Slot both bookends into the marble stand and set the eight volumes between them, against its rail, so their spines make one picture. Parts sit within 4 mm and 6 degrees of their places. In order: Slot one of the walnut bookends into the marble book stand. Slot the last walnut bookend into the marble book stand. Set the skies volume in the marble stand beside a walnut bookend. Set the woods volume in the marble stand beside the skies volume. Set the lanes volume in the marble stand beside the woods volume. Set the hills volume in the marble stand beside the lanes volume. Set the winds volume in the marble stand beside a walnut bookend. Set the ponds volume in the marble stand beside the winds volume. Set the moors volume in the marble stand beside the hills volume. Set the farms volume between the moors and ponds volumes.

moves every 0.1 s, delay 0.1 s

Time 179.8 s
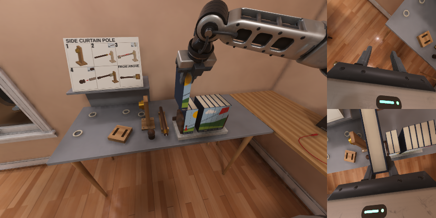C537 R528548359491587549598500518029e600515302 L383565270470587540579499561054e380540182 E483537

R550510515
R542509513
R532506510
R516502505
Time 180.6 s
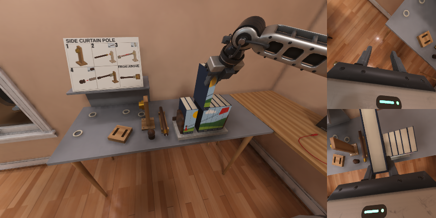C537 R551553366492587549598500517029e610522294 L383566270470587540579500561054e380540182 E483537

hold
hold
R498497499
hold
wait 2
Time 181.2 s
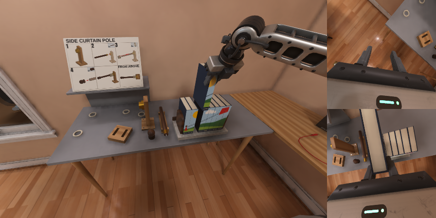C537 R550553366492587549598499517029e609522294 L383566270470587540579500561054e380540182 E483537

R501504501501500501500
R501509501
R501510500
R500508500
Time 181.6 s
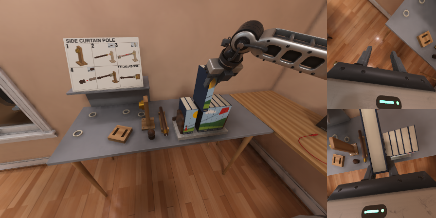C537 R551556366491587549598500517029e610523294 L383566270470587540579500561054e380540182 E483537

R499507500
R499506500
R500503500
hold
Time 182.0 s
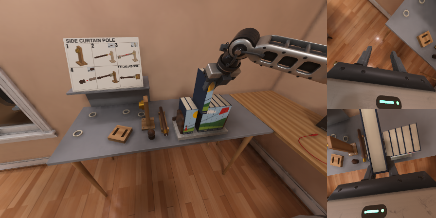C537 R550560366491587549598500517029e610524294 L383566270470587540579500561054e380540182 E483537

R500498499
hold
R500499500
R500508500
R500519500
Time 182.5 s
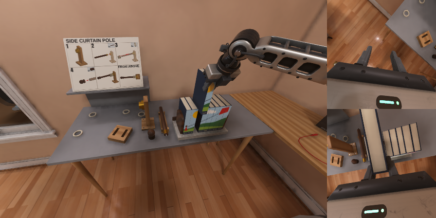C537 R550561366491586550598500517029e610524294 L383566270470587540579500561054e380540182 E483537

R500527499
R500529499
R500530499
R500529499e501504499
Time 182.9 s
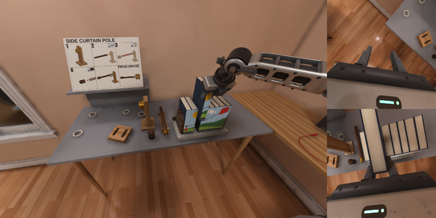C537 R550574366491586550598500517029e611528293 L383566270470587540579500561054e380540182 E483537

R500530499
R500529500
R500530499
R500529499
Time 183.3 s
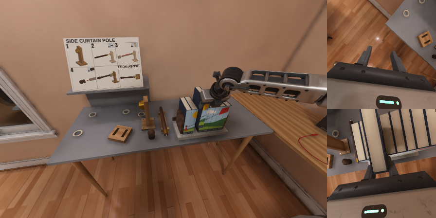C537 R551589366491586550598500517029e611530294 L383566270470587540579500561054e380540182 E483537

R500529499
R500528500
R500523500
R500517499
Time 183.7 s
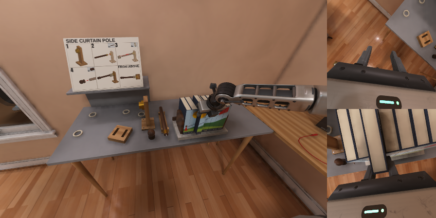C537 R550600366491586549598500517029e610534295 L383566270470587540579500561054e380540182 E483537

R500512499
R500510499
R500505500
hold
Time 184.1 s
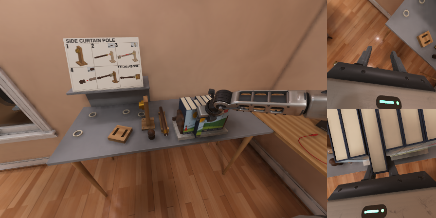C537 R550605366491586550598500517029e609535296 L383566270470587540579500561054e380540182 E483537

hold
R500501500500500500512
hold
hold
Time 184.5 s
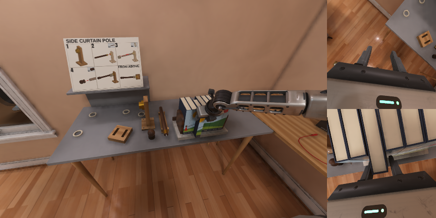C537 R550605366491586550598500517041e609535296 L383566270470587540579500561054e380540182 E483537

hold
R501501494
R502501485
R503501479
R503503478501500500500e509499489
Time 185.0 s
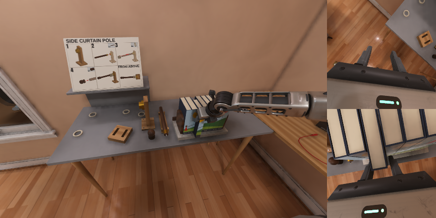C537 R551605362491586550598500517041e611535293 L383566270470587540579500561054e380540182 E483537

R502504484e506499492
R501502492e503500496
Re501499499
hold
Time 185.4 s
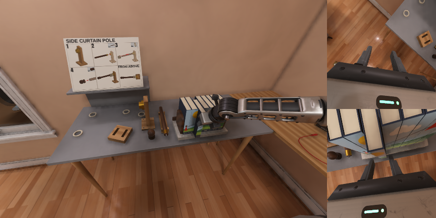C537 R552606357491586551598500517041e613535291 L383565270470587540579500561054e380540182 E483537

R499500500500500500472
hold
R500500500
hold
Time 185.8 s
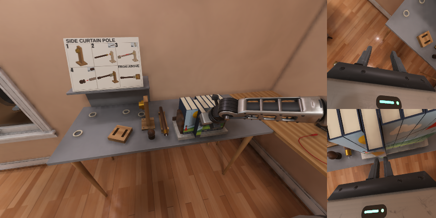C537 R552606357491586550598500517013e613535291 L383565270470587540579500561054e380540182 E483537

R500500504
R499500510
R497500514
R497500516
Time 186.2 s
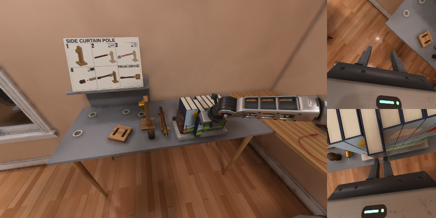C537 R551606360491586550598500517013e612535293 L383565270470587540579500561054e380540182 E483537

R497500516
R497500514
R498500511
R499499509
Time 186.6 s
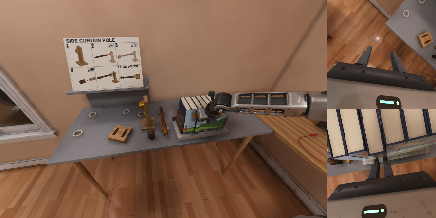C537 R550606366491586550598500518013e609535296 L383565270470587540579500561054e380540182 E483537

R499500507
hold
hold
hold
R504494492500500500540
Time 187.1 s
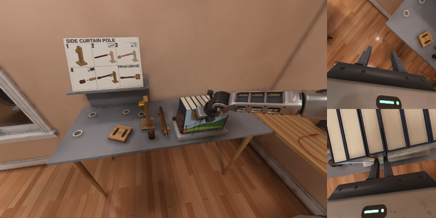C537 R550606367491586550598500517013e608535297 L383565270470587540579499561054e380540182 E483537

R510488484500500500540
R522479483500500500540
R532472486500500500534
R536468488
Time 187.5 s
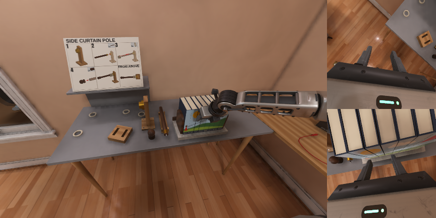C537 R556599362491586550598500517070e616533287 L383565270470587540579499561054e380540182 E483537

R537468489
R537468489
R536468490
R530473492
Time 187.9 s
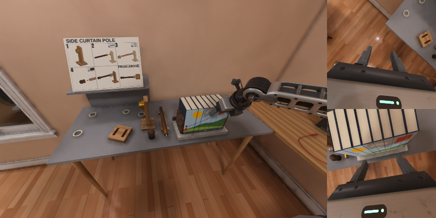C537 R572586357491586550598500517080e623533272 L383565270470587540579499561054e380540182 E483537

R522481494
R512490497
hold
hold
